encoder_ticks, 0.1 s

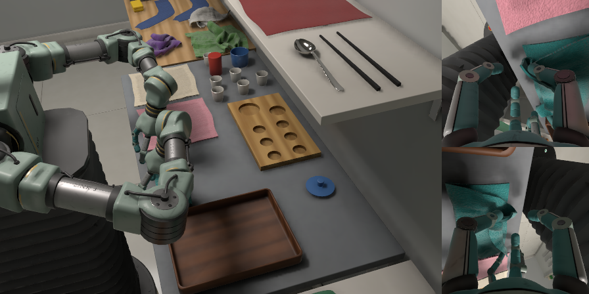R joints 77 30 -86 112 -114 103 75, 360 -67 55, -33 16 -93, -84 41 36, 50, tips 0 -33 147, 29 17 147, -29 17 147. L joints 77 30 -89 112 -116 109 55, 351 91 48, -36 -5 -93, 92 13 -36, 50, tips 0 33 147, 28 -16 147, -29 -17 147. Torso joints 329. Base. Camera 374 -932 899, 16 74 -65, 96 -26 -6
2918,2392,1065,3325,752,3216,2899,50,0,-33,147,29,17,147,-29,17,147,2927,2389,1037,3324,725,3285,2675,50,0,33,147,28,-16,147,-29,-17,147,329,0,0,2048

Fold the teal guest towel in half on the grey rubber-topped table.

2922,2389,1057,3346,728,3215,2925,28,0,-19,147,18,11,147,-18,11,147,2929,2392,1035,3344,704,3278,2694,29,0,21,147,17,-10,147,-18,-11,147,329,0,0,2048
